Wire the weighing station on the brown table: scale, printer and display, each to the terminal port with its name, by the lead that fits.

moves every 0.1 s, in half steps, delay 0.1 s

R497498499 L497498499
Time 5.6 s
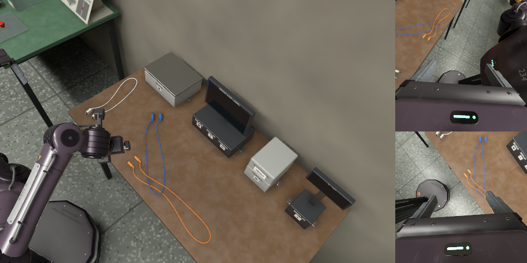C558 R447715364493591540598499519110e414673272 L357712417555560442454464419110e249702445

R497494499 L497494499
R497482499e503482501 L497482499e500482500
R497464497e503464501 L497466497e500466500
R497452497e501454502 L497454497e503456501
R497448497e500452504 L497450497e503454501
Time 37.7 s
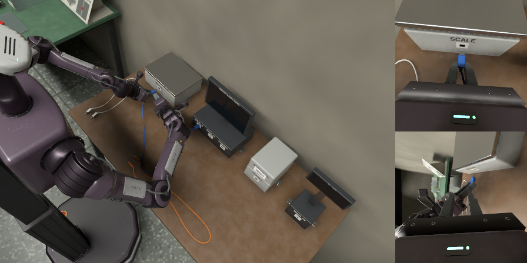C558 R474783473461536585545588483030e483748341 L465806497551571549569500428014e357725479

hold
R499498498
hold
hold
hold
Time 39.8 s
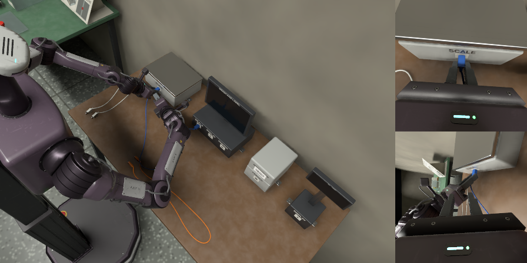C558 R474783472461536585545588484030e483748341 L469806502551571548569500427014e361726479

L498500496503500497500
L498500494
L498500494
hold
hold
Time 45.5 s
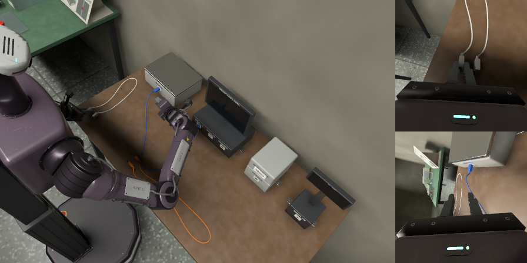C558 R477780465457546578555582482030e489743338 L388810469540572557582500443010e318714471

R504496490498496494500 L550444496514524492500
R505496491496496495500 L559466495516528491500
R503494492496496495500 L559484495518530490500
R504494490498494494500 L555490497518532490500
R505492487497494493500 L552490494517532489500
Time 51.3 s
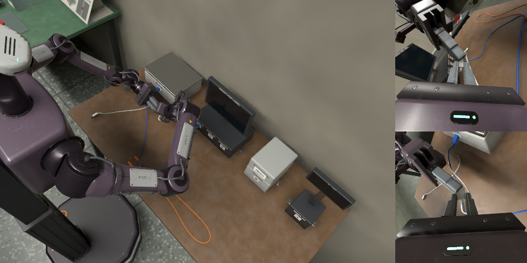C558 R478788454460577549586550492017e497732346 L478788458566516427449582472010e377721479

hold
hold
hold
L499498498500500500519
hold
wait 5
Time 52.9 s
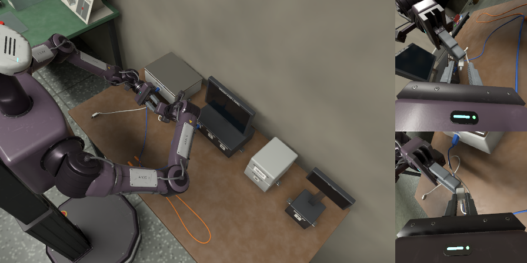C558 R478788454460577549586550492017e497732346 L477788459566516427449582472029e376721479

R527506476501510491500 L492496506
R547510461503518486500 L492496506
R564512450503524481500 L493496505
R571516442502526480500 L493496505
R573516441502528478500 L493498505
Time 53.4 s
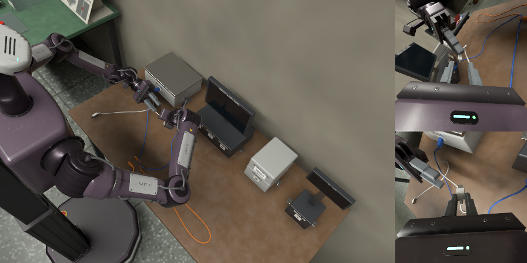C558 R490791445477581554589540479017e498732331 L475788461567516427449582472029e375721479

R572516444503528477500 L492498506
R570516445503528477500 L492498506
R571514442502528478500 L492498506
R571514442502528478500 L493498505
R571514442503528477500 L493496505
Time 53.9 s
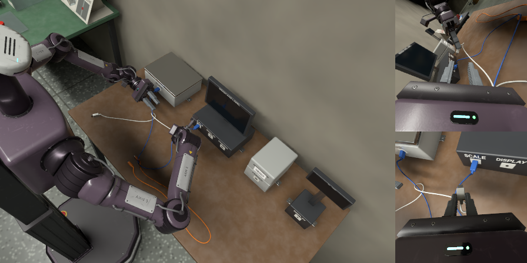C558 R508795431507581558588523458017e498730315 L474788463566516427449582472029e374721479

R570514440503528477500 L493496505
R572514440503528475500 L493496505
R572514440501528476500 L493498505
R575518451502526480500 L492498506
R577524472503522481500 L492498506
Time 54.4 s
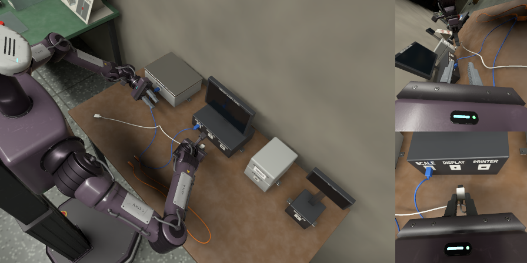C558 R531800413542574552575504434017e495726301 L472787465566516427449582472029e373721480

R568528496501514487500 L493498505
R546522518 L493498505
R524514522
R506506510 L496496500
hold
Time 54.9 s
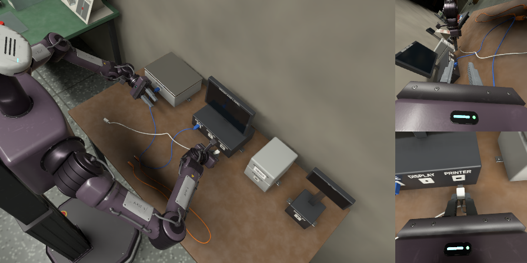C558 R545806414551571549569500428017e495730307 L471787466567516427449582472029e372721480

hold
L497498499
hold
hold
R498498501
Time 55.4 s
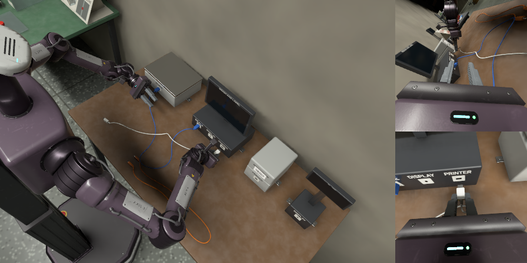C558 R545806414551571549569499428017e495730307 L471787466566516427449582472029e372721480

R496498502
hold
hold
hold
R508496508502502499500
R515494515
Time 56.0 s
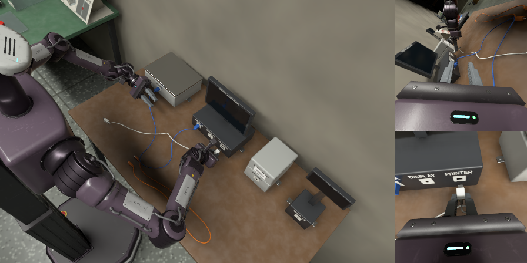C558 R544806414551571549569500428017e495730307 L471787466566516427449582472029e372721480

R515494515
R511496511
R508496510
R510492509502500499500
R513490510504502498500
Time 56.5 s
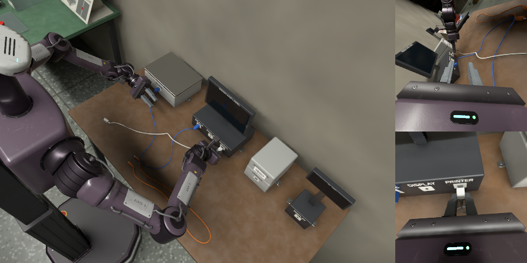C558 R548806417552571549569500427017e495732311 L471787466566516427449582472029e372721480

R518488512
R519486514505502496500
R522486517
hold
R515486511
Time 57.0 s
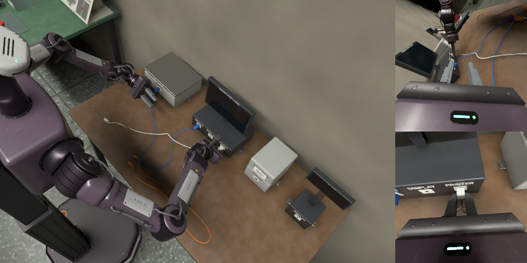C558 R549806419551571548569500427017e496732313 L471787466566516427449582472029e372721480

R506492504503502497500
R499498498501500497500
R497500497
hold
hold
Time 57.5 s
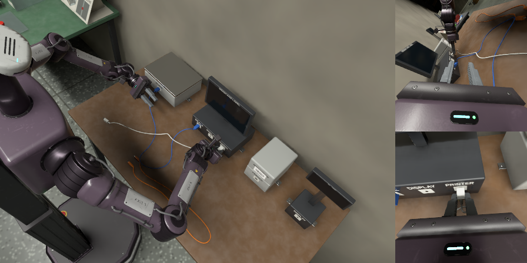C558 R549806419552570549569500427017e496732312 L471787467566516427449582472029e372721480

R497500499500500500513
hold
hold
hold
hold
R497496499
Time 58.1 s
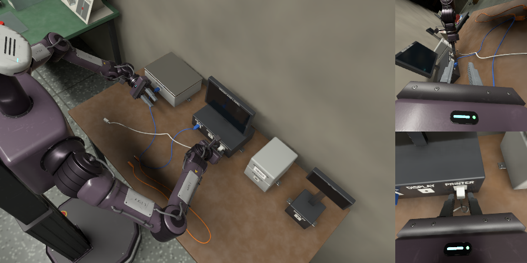C558 R549806419552570549569500427030e495732312 L471787467566516427449582472029e372721480

R494490496 L490498498499498503500
R492480490 L474498496498494510500
R488472488 L457500496494490518500
R486468488 L444502495493486525500
R483466485501498502500 L437502494492484527500
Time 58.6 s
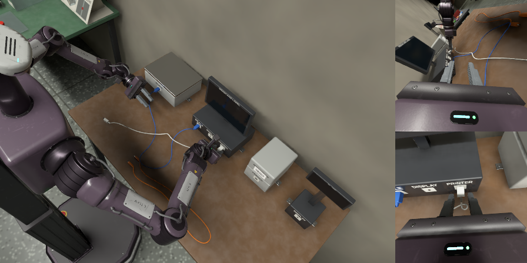C558 R546801416552570549569500427030e496729308 L463788466569522431442573465029e364713484

R477464481501496508500 L435502495492484527500
R473462481502494510500 L435502495493484529500
R472462479502494510500 L437502494491484530500
R472468479501494513500 L437504494490484528500e438474498
R472476484502492514500 L435504495492486527500e427480491
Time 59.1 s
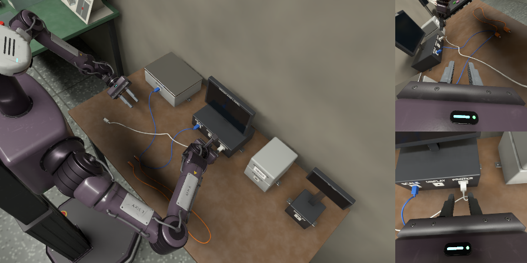C558 R540792411543574552572507431030e496722300 L445789465572536441431552449029e347701486

R472482486502490514500 L435502495493486529500e425484486
R472484484502490514500 L435502495491484530500e432488483
R474484485502490516500 L434504493490484528500e438488480
R475486487502490516500 L434506493492484527500e441490477
R475488487502490514500 L432512494493484529500e447494477
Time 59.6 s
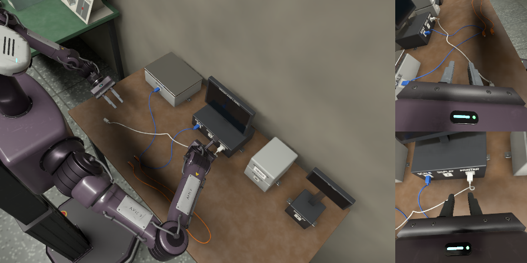C558 R533788408528577557576518437030e497718296 L429790463569550447429530436029e331697482

R475486487502492514500 L432520494491484530500e459494480
R479490485502492514500 L434530493490486528500e468500481
R482492488502494510500 L437542494492486527500
R485492491501496508500 L446544494493488525500
R486492493501496508500 L457534496494490518500
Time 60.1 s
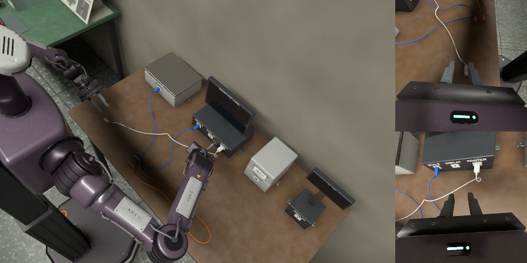C558 R527785404514579559577529443030e496713293 L410799462560564453435504424029e319697476

R491494495500496506500 L473522498498494512500
L488508498500498504500
hold
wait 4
R498498496
hold
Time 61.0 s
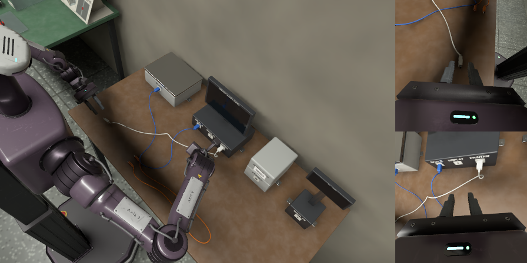C558 R526784404511579560577531445030e496712292 L406802462558567453437500422029e318697476

L499500498
hold
hold
L511512489500496500500
L522526480501492502500
L518536482501492502500
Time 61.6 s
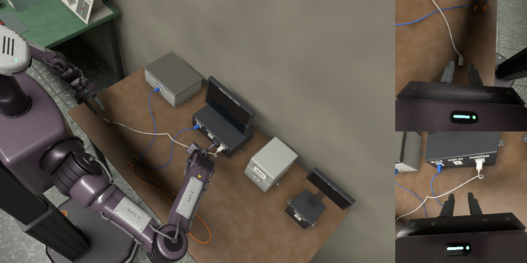C558 R526784404511579560577531445030e496712292 L408804461559566454438500421029e319697476

L512536488500494500500
L507534495
L499528498
L497514499
hold
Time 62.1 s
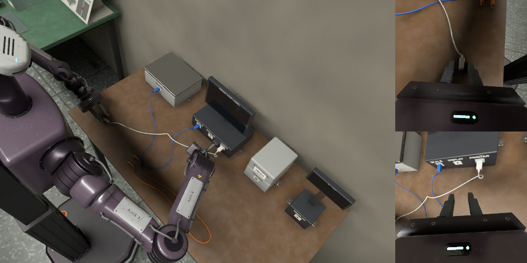C558 R526784404511579560577531445030e496712292 L411813458560567456442500419029e326702479

hold
L497500499
L497500499502500499470
hold
hold
hold
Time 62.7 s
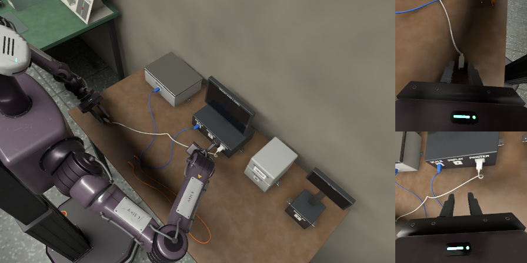C558 R526784404511579560577531445030e496712292 L411814458560567457442500419017e326703479

hold
hold
L500494500
R491496495500496504500 L500470500
R484492494499494509500 L505444496499502498500
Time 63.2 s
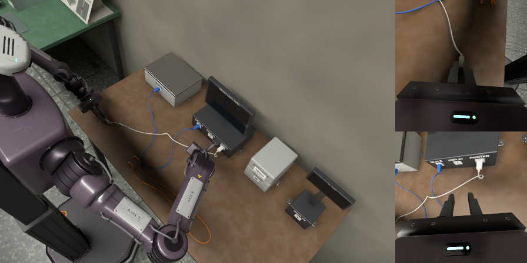C558 R525784404509580560577532446030e496712292 L411811459560567457442501419010e324701479

R482488492501494513500 L528432480499508492500
R479488491500494515500 L556434462498516486500
R478488490498492516500 L577454451499522481500
R476488490499490518500 L590476445496524476500e574520532
R476486490500490520500 L591486443497526473500
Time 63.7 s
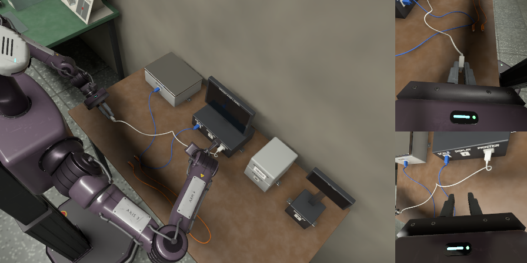C558 R520781402495580560576541450030e497711292 L425798450562559448432507427010e325700479

R474484489500490520500 L590484441499526472500
R471482488500490520500 L588482440497526473500
R471484488500490520500 L586484442498526475500
R471486488499488518500 L585484445498526475500
R470488491499488518500 L585484443497526473500
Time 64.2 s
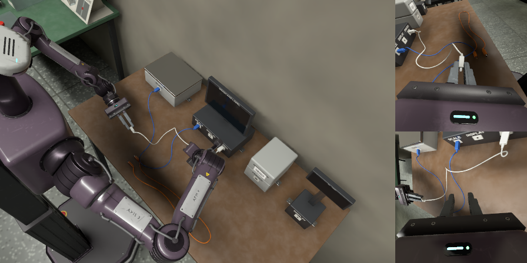C558 R513777399473577557571556458030e498710293 L452794432558541429419526448010e354711485

R469490493500490520500 L585486443497526473500
R467492494500490520500 L585486443498526475500
R464498496499490518500 L585484445500526474500
R461502501498492516500 L585484445499526472500
R464508506498494512500 L583484444498524475500
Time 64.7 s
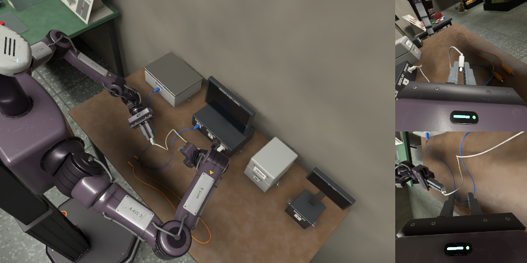C558 R505776398456572554564567463030e498712296 L474790418547527416417545467010e376718480

R469514509499496507500 L578486448499522477500
R473516509500498504500 L563488459499518481500
R480516510 L544492471498514486500
R486510508 L522494484
hold
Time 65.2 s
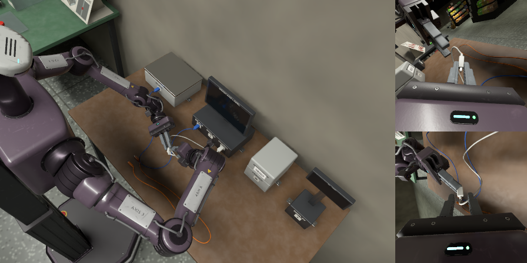C558 R499780400451570552562570464030e499716299 L492788407535518408421559481010e398724466

hold
hold
hold
hold
hold
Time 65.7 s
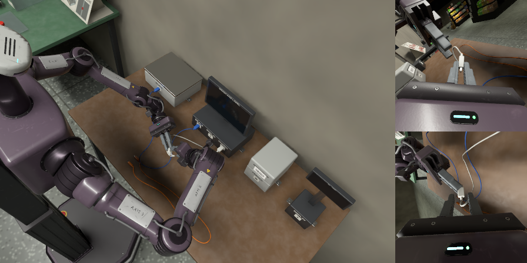C558 R498780400451570552562570464030e499716299 L493787407536518408421559481010e399724466

L494498502
L494498502
hold
hold
R484512504
R471524508500498500500
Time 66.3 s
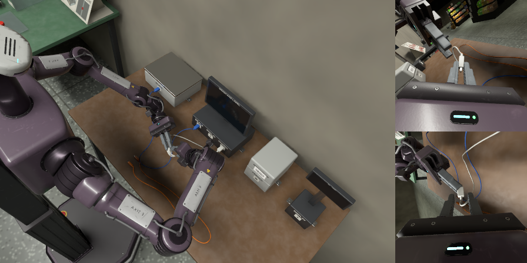C558 R498780400451570552562570464030e499716299 L492787407536518408421559481010e399724466

R466528512
R470524510
R479514507501500502500
hold
hold
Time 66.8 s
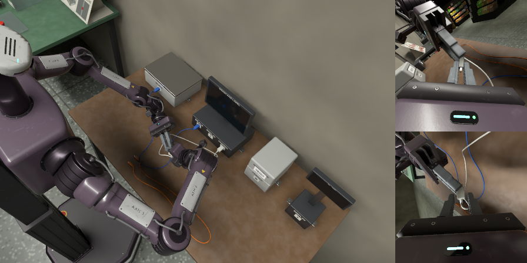C558 R492787403450569552561571465030e498720300 L492787407536518408421559481010e399724466

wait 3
R496498502
hold
R496498500
hold
hold
R496498500500500500470
hold
hold
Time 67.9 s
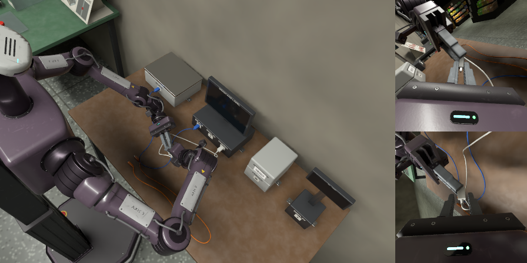C558 R492787403450569552561571465023e498720300 L492787407536518408421559481010e399724466

R498500501
R496498502
hold
hold
L497498499500500500519
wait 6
